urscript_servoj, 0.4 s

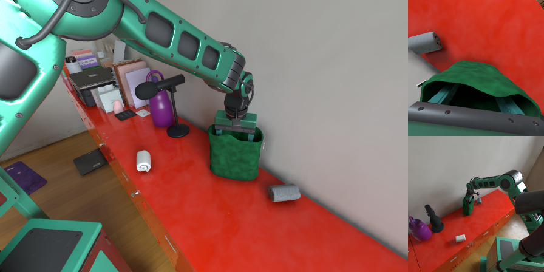R joints -51 46 -3 82 -7 48 -24, 707 501 757, 0 7 -100, -98 19 2, 92. Camera 672 -44 1228, -11 80 -59, 99 9 -6
servoj([-0.8963, 0.8101, -0.0545, 1.4234, -0.1224, 0.8423, -0.4214])
rq_move(72)

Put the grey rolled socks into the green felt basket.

servoj([-0.8879, 0.7122, -0.0439, 1.3434, -0.1291, 1.0320, -0.4089])
rq_move(37)
